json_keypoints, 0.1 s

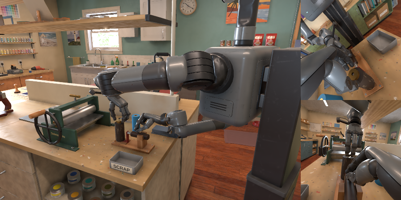R 460 156 104, 38 62 -69, 87 1 49, 0, tips 17 40 124, 24 52 125, 6 50 124, -13 42 61. L 562 199 144, -1 0 -100, 92 38 -1, 39, tips 17 -20 123, 26 -76 125, 6 -76 124, -13 -40 66. Base. Camera -234 692 529, 71 -64 -29, -67 -74 -1
{"right": {"points": [414.7, 81.4, 187.0, 451.4, 155.4, 99.5, 468.9, 155.6, 109.2], "thumb": [16.6, 40.4, 123.5], "index": [23.9, 51.7, 125.0], "middle": [5.6, 50.1, 124.1], "ring": [-13.3, 41.6, 61.1]}, "left": {"points": [562.9, 198.0, 263.9, 589.3, 209.9, 143.8, 534.7, 187.2, 144.1], "thumb": [17.2, -19.9, 123.2], "index": [26.1, -75.5, 124.7], "middle": [5.6, -75.6, 124.5], "ring": [-13.1, -40.1, 65.8]}, "base": [0.0, 0.0, 0.000]}

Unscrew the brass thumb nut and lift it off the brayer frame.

{"right": {"points": [414.5, 80.6, 178.0, 451.1, 154.7, 90.4, 468.6, 154.8, 100.1], "thumb": [16.7, 43.9, 122.3], "index": [23.9, 49.1, 124.2], "middle": [5.6, 49.4, 123.8], "ring": [-13.2, 41.6, 61.0]}, "left": {"points": [562.6, 198.0, 258.9, 591.3, 210.8, 138.8, 532.9, 186.5, 139.0], "thumb": [17.2, -16.6, 123.3], "index": [26.2, -76.3, 125.3], "middle": [5.6, -76.5, 125.1], "ring": [-13.1, -40.2, 66.4]}}
